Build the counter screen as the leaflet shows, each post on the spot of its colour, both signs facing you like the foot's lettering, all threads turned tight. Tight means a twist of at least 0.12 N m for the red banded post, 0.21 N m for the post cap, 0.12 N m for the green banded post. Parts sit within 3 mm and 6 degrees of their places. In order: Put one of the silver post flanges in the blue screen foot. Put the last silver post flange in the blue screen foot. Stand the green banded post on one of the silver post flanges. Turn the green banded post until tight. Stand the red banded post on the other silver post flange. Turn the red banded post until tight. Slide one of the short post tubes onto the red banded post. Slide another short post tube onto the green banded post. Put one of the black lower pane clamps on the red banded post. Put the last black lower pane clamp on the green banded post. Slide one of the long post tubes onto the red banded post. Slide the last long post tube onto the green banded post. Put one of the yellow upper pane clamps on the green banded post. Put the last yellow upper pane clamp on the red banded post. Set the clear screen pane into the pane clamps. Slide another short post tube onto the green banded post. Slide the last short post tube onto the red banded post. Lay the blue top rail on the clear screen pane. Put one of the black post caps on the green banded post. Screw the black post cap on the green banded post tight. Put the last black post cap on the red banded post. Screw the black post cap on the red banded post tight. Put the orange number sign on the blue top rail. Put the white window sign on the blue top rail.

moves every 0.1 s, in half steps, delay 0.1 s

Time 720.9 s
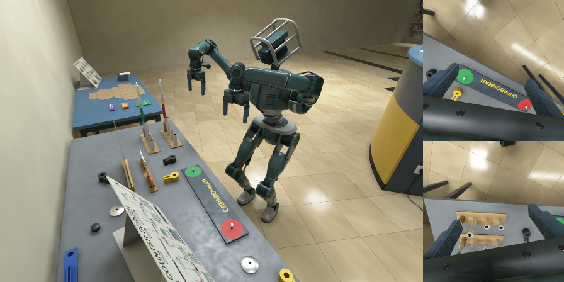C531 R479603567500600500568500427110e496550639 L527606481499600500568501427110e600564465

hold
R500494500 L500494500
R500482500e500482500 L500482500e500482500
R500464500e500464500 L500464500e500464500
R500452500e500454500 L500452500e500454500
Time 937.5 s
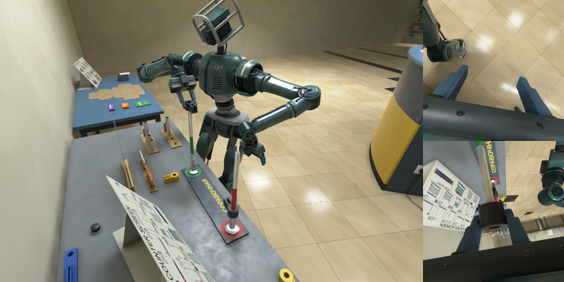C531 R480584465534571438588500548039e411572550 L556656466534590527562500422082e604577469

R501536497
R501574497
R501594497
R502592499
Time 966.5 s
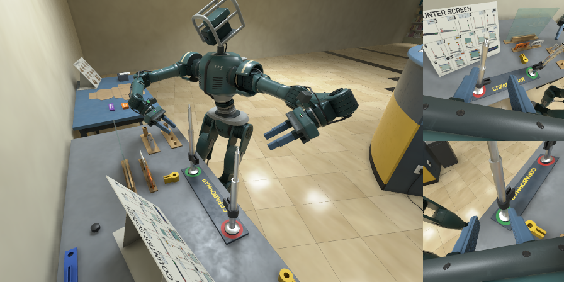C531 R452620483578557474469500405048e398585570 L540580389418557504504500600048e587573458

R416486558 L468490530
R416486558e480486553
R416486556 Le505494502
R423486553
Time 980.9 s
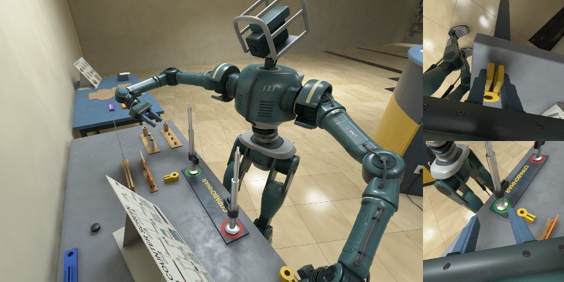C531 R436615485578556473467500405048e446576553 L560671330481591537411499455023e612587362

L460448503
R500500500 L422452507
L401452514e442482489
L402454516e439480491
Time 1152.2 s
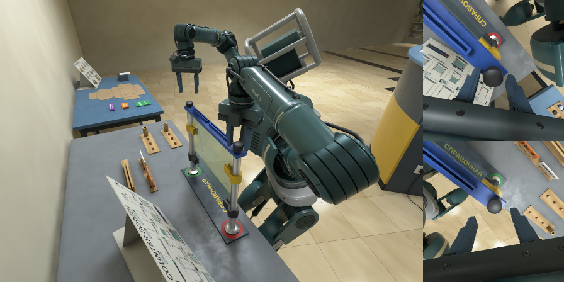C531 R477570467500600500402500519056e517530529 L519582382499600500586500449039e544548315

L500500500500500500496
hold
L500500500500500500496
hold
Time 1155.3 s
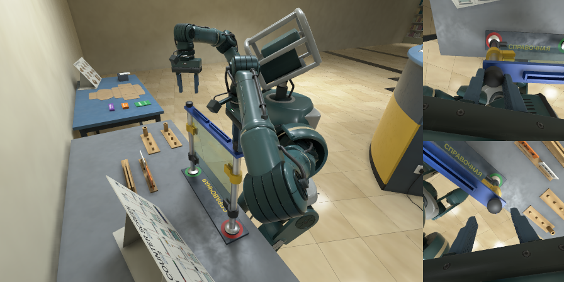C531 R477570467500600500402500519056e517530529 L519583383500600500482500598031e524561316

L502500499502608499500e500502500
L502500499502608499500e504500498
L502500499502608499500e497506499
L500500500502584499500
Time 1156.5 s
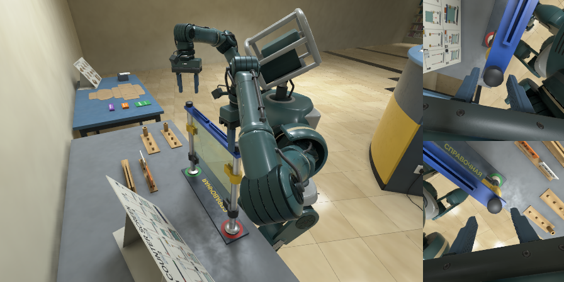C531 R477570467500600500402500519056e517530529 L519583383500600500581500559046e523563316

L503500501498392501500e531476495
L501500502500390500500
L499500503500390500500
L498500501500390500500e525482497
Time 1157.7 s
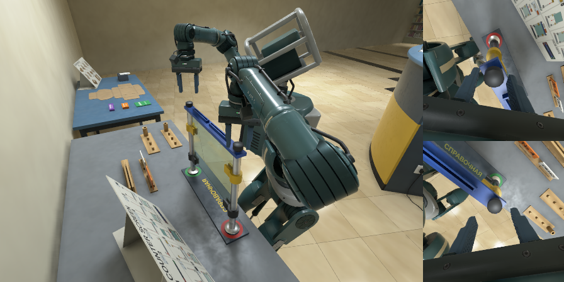C531 R477570467500600500402500519056e517530529 L519583383500600500401500513046e539551315

L497498499498390501500
L497500499498390501500
L500500500498390501500
L500500500500390500500e502500499
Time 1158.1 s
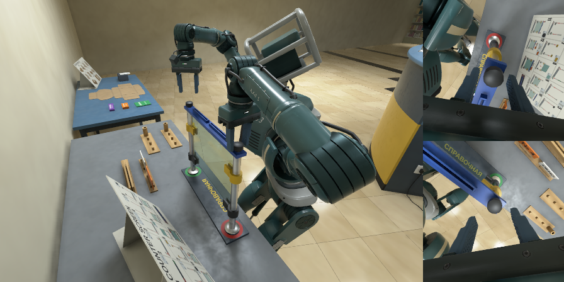C531 R477570467500600500402500519056e517530529 L518583383500600500422500437046e544548315

L499500498500392500500e495506498
L498500496500392500500
L501500497497390499500e500502500
L502500499497390499500
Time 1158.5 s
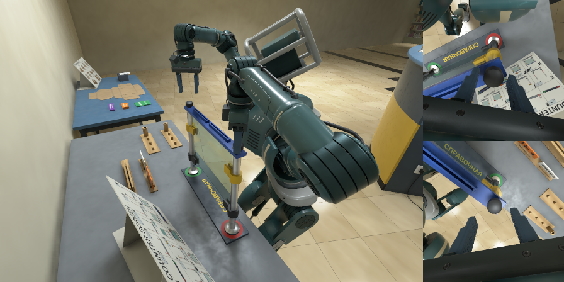C531 R477570467500600500402500519056e517530529 L518583383500600500491500400046e545547315

L500500500500390500500e497502499
L500500500500390500500e498504496
L502500499498390501500e499502498
L502500499498414501500
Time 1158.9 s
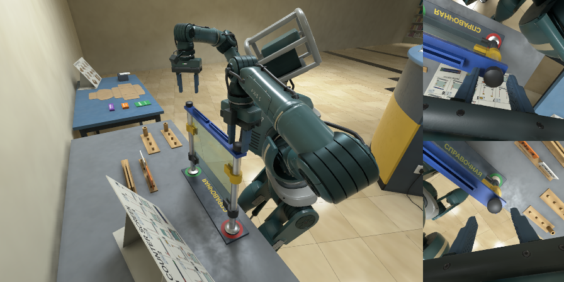C531 R477570467500600500402500519056e517530529 L518583383500600500566500425046e544548315

L500500500500458500500
hold
hold
hold
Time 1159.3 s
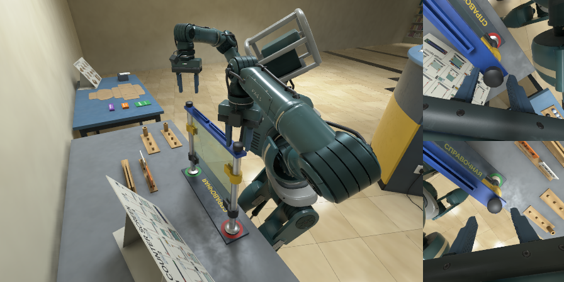C531 R477570467500600500402500519056e517530529 L518583383500600500590500456046e545548315

L500500500500500500496
hold
L500500500500500500496
L500500500500500500496
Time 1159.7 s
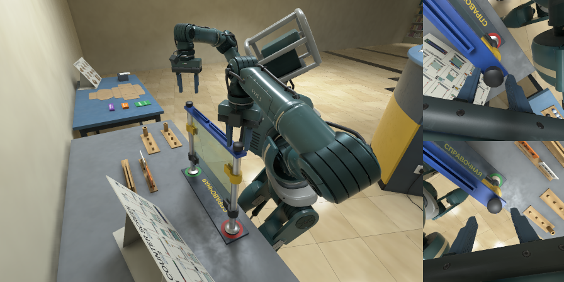C531 R477570467500600500402500519056e517530529 L518583382500600500590500456039e545548315

L500500500500500500496
L500500500500500500496
L500500500500500500496
L500500500500500500496
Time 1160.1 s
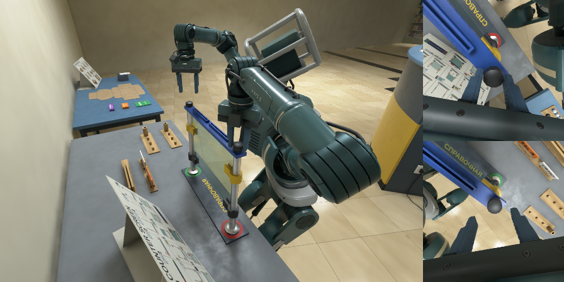C531 R477570467500600500402500519056e517530529 L518583383500600500590500456032e545548315

L502500499500500500496
hold
L500500500500524500496
L500500500500568500500
L500500500500598500500
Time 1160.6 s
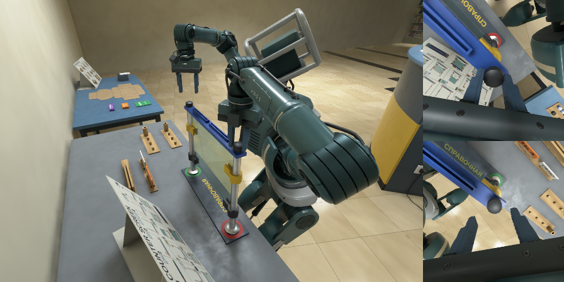C531 R477570467500600500402500519056e517530529 L518583383500600500583500444031e545548315

L500500500502608499500e479512498
L501500502502610499500
L501500502503610501500
L501500502502610499500
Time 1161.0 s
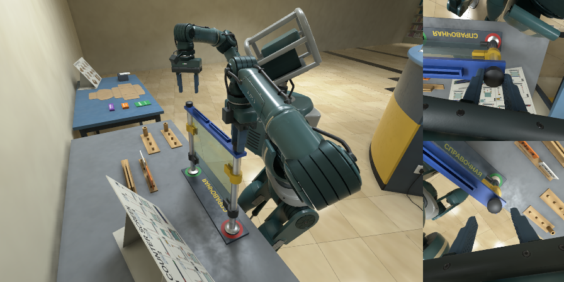C531 R477570467500600500402500519056e517530529 L518583383500600500519500402031e540551315

L501500502502608499500e480514500
L501500502502608499500
L501500502502610499500
L503500501502610499500
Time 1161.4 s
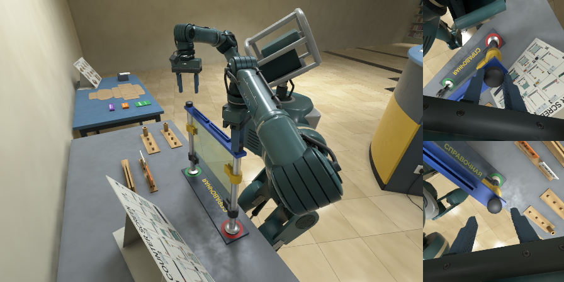C531 R477570467500600500402500519056e517530529 L518583383500600500442500418031e535554315

L503500501502610499500e478516501
L503500501502610499500
L503500501501610497500
L503500501501610497500e472520506
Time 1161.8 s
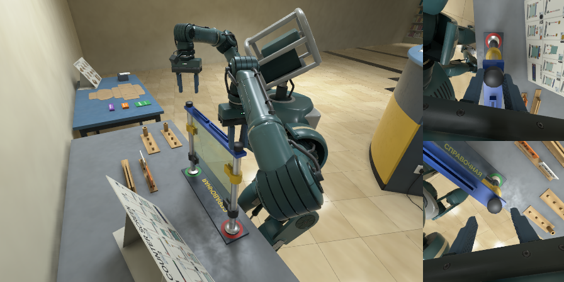C531 R477570467500600500402500519056e517530529 L518583383499600500401499486031e529558315

L502500499501610497500
L502500499501608497500e488508503
L502500499502608499500e502500499
L502500499500610500500e500500500
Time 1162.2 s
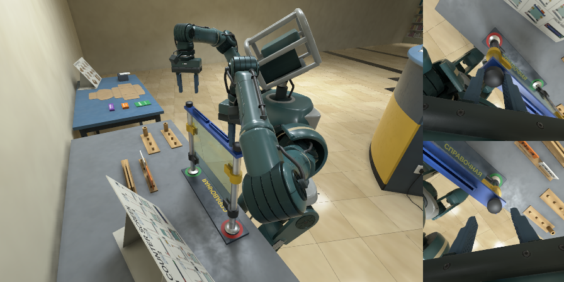C531 R477570467500600500402500519056e517530529 L519583383500600500421500561031e524561316

L502500499500610500500e498500501
L502500499502610499500e504498498
L502500499502610499500e505498498
L502500499502610499500e500502500
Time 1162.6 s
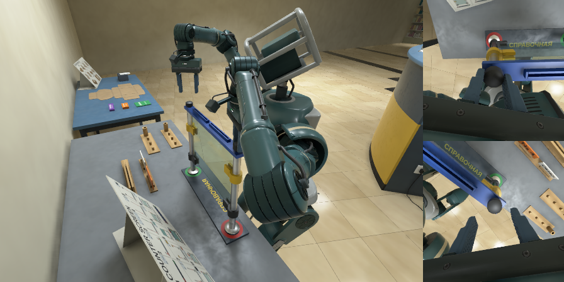C531 R477570467500600500402500519056e517530529 L519583383500600500490500600031e525561316

L502500499502610499500e500502500
L500500500502610499500e494506501
L500500500502610499500
L500500500502586499500e485514505
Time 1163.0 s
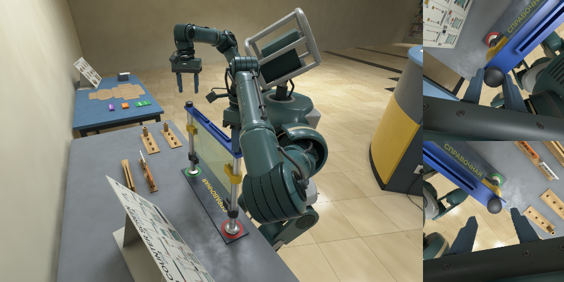C531 R477570467500600500402500519056e517530529 L519583383499600499565501576031e524562316

L502500499502542499500
L502500499502512499515
hold
hold
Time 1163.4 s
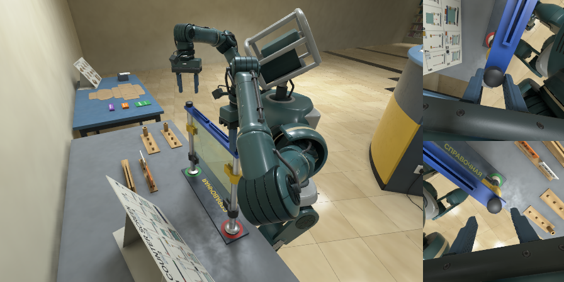C531 R477570467500600500402500519056e517530529 L519583382499600500584501553037e522563316

hold
L499500503499474498500
L501500502500432500500e520484495
L501498502498402501500
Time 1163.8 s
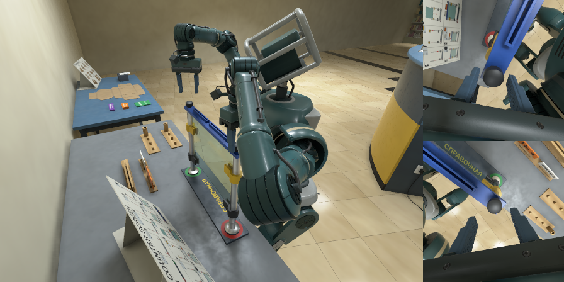C531 R477570467500600500402500519056e517530529 L519583383500600500576500565046e522563316

L502498499498392501500e532476492
L501500502500390500500
L501500502500390500500
L498500501500390500500e527482497
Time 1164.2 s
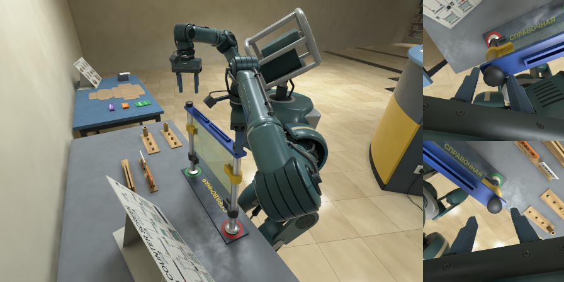C531 R477570467500600500402500519056e517530529 L519583383500600500508500600046e528559315

L498500501498390501500
L499500503498390501500e526480499
L499500503498390501500
L498500501500390500500e526482499
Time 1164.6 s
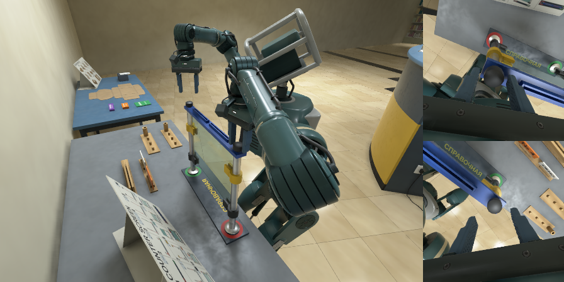C531 R477570467500600500402500519056e517530529 L519583383500600500433500574046e534555315

L499500498500390500500
L500500500500390500500
L498500501498390501500e523482503
L498500501498392501500
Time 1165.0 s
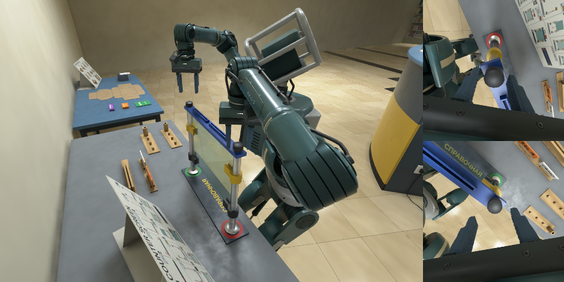C531 R477570467500600500402500519056e517530529 L519583383500600500400500502046e539551314

L499498498500390500500
L499500498500390500500e523486503
L497500499500390500500e514490502
L500500500499390498500
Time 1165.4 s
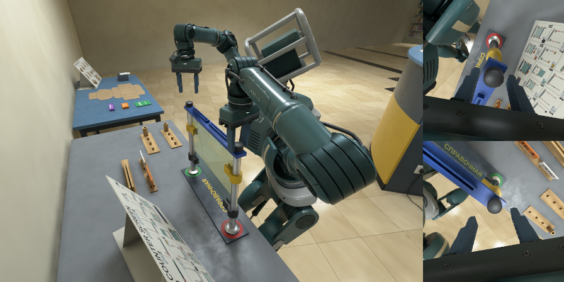C531 R477570467500600500402500519056e517530529 L518583383500600500430500429046e544548315

L499500498499390498500e502502499
L499500498498392501500e496506500
L499500498498392501500
L501500497498390501500e499500498
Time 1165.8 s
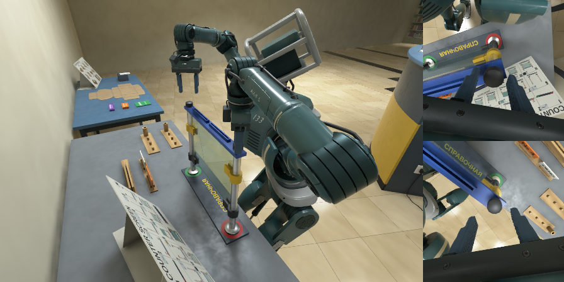C531 R477570467500600500402500519056e517530529 L518583383500600500502500400046e544548315

L502500499500390500500
L502500499500390500500e501502497
L502500499500390500500e497504499
L500500500500414500500
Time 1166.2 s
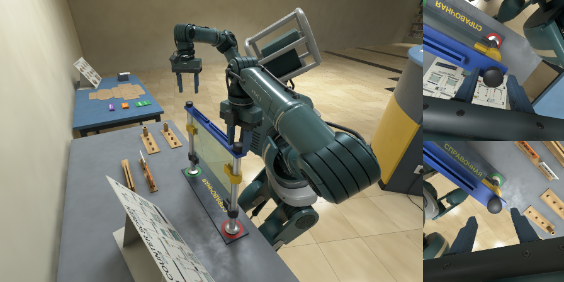C531 R477570467500600500402500519056e517530529 L519583383500600500574500433046e545548315

L500500500500458500500
L500500500500488500500
hold
hold
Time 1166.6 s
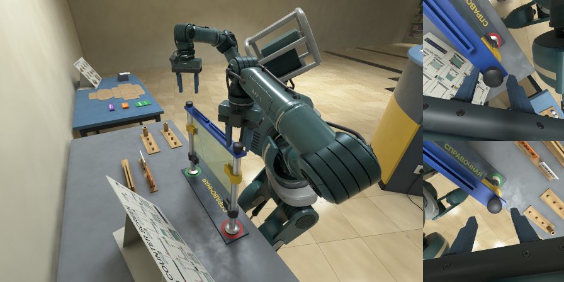C531 R477570467500600500402500519056e517530529 L518583383500600500590500457046e545548315

L500500500500502500496
hold
hold
L500500500500500500496
hold
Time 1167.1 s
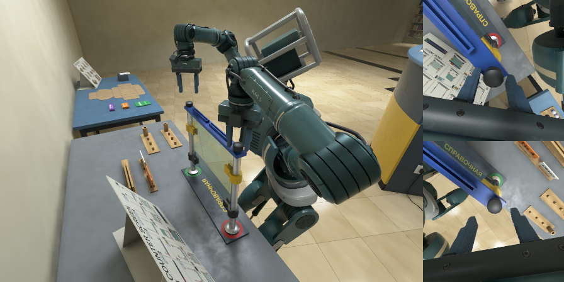C531 R477570467500600500402500519056e517530529 L518583383500600500590500457042e545548315

L500500500500500500496
hold
L500500500500500500496
hold
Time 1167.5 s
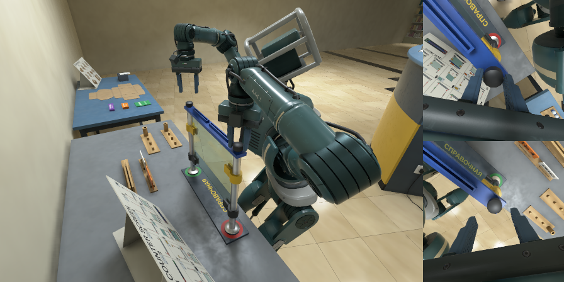C531 R477570467500600500402500519056e517530529 L518583383500600500590500457034e545548315

L502500499500500500496
hold
L502500499500500500496
L500500500500524500500
L500500500500566500500
L500500500500598500500
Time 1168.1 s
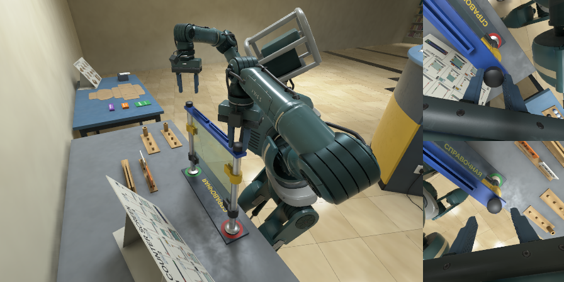C531 R477570467500600500402500519056e517530529 L518583383500600500587501451031e544548315

L500500500500608500500
L500500500500610500500
L500500500502610499500e478516499
L500500500502610499500
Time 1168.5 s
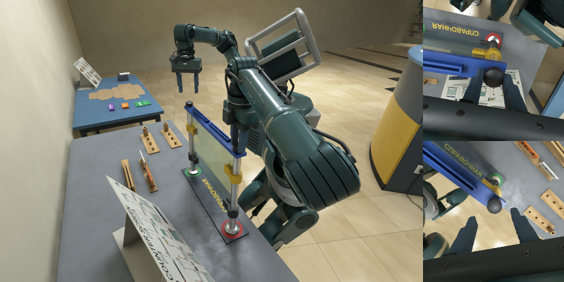C531 R477570467500600500402500519056e517530529 L518583383500600500530500405031e539552314

L501500502502610499500
L501500502502610499500e478516501
L501500502502610499500
L501500502502610499500
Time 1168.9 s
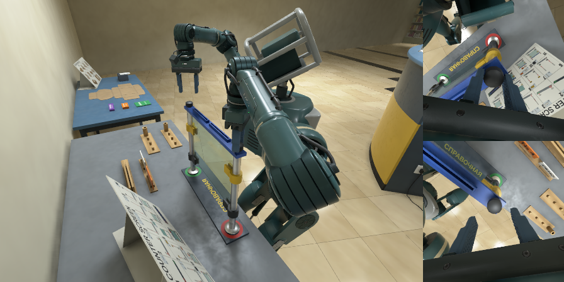C531 R477570467500600500402500519056e517530529 L518583383500600500451500413031e534555315

L501500502502610499500
L503500501502608499500e477518502
L503500501502608499500
L503500501501610497500
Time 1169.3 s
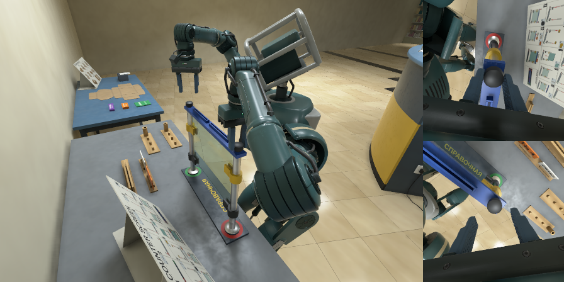C531 R477570467500600500402500519056e517530529 L518583383500600500403500474031e528559315

L503500501501610497500e485510505
L503500501501610497500e495502502
L503500501502610499500e500500500
L502500499502610499500e503498501
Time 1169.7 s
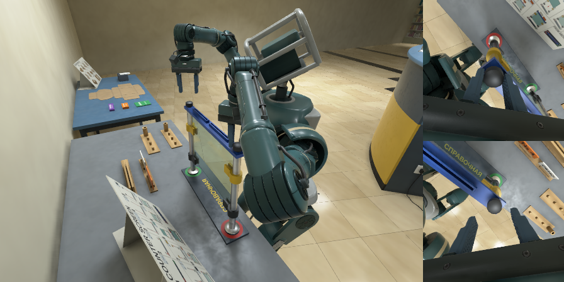C531 R477570467500600500402500519056e517530529 L519583383500600500415500552031e524561316

L502500499502608499500e504498500
L502500499502610499500e500502500
L502500499502610499500e500502500
L502500499502610499500e502500499
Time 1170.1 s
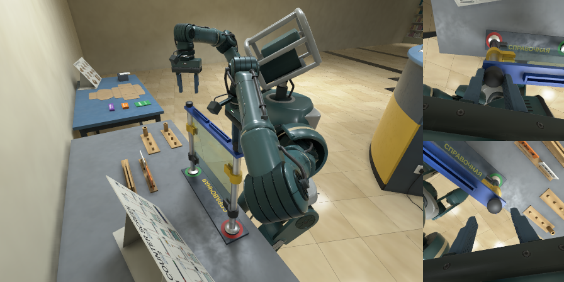C531 R477570467500600500402500519056e517530529 L519583383500600500479500598031e525561316

L502500499502610499500e500502500
L502500499502610499500e502502499
L502500499502610499500e494508501
L502500499502586499500
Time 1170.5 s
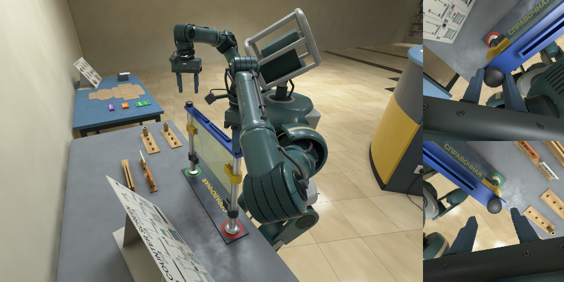C531 R477570467500600500402500519056e517530529 L519583383500600499556501583031e524561316

L502500499502542499500
L502500499501512497515
hold
hold
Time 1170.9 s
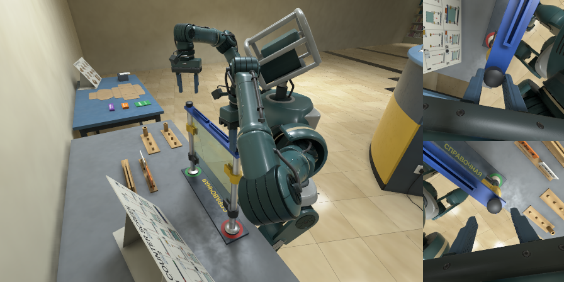C531 R477570467500600500402500519056e517530529 L519583383500600500583501555034e523563316

hold
L500500500500474500500
L501500502498432501500e523482492
L501500502498402501500
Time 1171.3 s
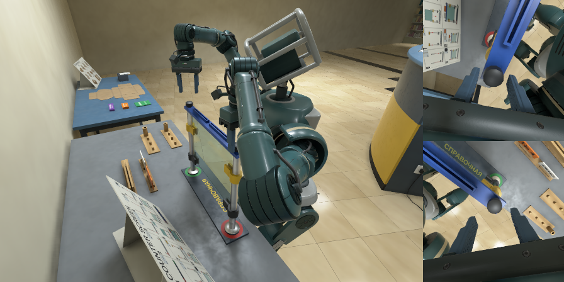C531 R477570467500600500402500519056e517530529 L519583383500600500580500561046e523563316

L501500502500392500500
L500500500500390500500e531480495
L500500500498390501500
L501498502498390501500
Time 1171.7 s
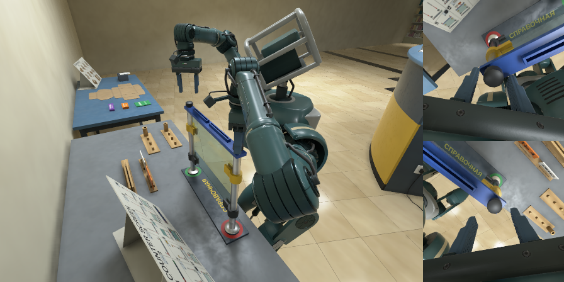C531 R477570467500600500402500519056e517530529 L519583383501600500516500599046e529558315

L499500503498392501500e523480498
L498500501500392500500
L498500501500392500500e526482499
L498500501498390501500
